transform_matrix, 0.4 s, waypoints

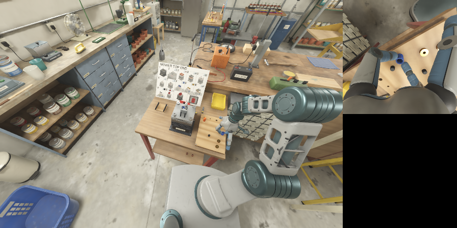R 448 -124 28, 0 0 -100, -9 100 0, 20, tips 0 -21 156, 120 0 142, 0 18 155, -120 0 142. Base. Camera 13 175 746, 60 10 -80, 16 -99 0
matrix: -0.996 -0.094 -0.004 0.448 -0.094 0.996 0.002 -0.124 0.004 0.002 -1.000 0.028; gripper: 0.020; thumb: 0.000 -0.021 0.156; index: 0.120 0.000 0.142; middle: 0.000 0.018 0.155; ring: -0.120 0.000 0.142
base: 0.000 0.000 0.000

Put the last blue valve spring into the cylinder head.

matrix: -0.996 -0.094 -0.003 0.448 -0.094 0.996 0.002 -0.124 0.003 0.002 -1.000 0.028; gripper: 0.003; thumb: 0.000 -0.017 0.154; index: 0.114 0.000 0.147; middle: 0.000 0.014 0.154; ring: -0.114 0.000 0.147
